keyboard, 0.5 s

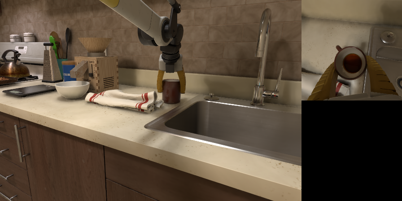R 89 191 895, 8 88 46, 98 0 -18, 76. Camera 1152, 0 25 97, 100 0 0

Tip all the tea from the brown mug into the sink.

> x23
